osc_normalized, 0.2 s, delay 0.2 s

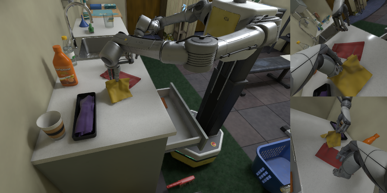R 580 -179 1030, 4 3 -100, 81 58 5, 35, tips 14 25 134, 24 76 136, 6 76 135, -11 77 132. L 728 26 1022, 0 -2 -100, 2 100 -2, 0, tips 18 -46 132, 24 -62 135, 6 -62 135, -12 -58 131. Base. Camera 781 729 1505, -23 -72 -66, -96 28 3

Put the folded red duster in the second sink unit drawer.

[0.061, 0.003, -0.026, -0.001, 0.006, -0.210, 0.32, 0.000, 0.000, 0.000, 0.000, 0.000, 0.000, 0.000, 0.000, 0.000, 0.000, 0.000, 0.000, 0.000, 0.000, 0.000, 0.000, 0.000, 0.000, 1.00, 0.000, 0.000, 0.000, 0.000, 0.000, 0.000, 0.000, 0.000, 0.000, 0.000, 0.000, 0.000, 0.000, 0.000, 0.000]
